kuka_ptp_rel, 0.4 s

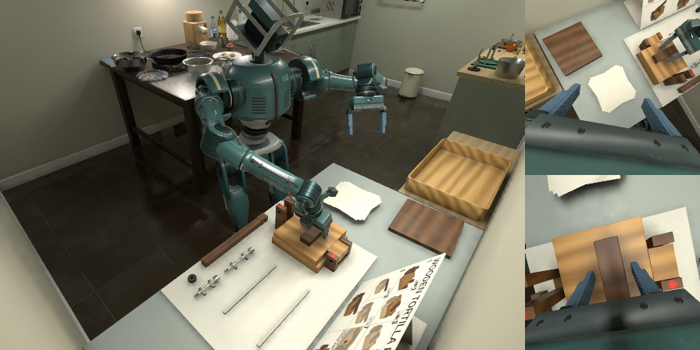R joints 91 23 -114 63 124 -63 104, 557 -103 86, -10 34 -93, 97 26 -1, 64. L joints 71 61 -46 129 -99 93 36, 426 213 302, 45 -21 -86, -43 -90 0, 110. Torso joints 469. Base. Camera 1067 -632 824, -68 43 -59, 53 85 1

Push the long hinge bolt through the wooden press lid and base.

R: PTP_REL {A1 2.14, A2 0.81, A3 0.81, A4 1.51, A5 0.02, A6 -1.77, A7 1.31}
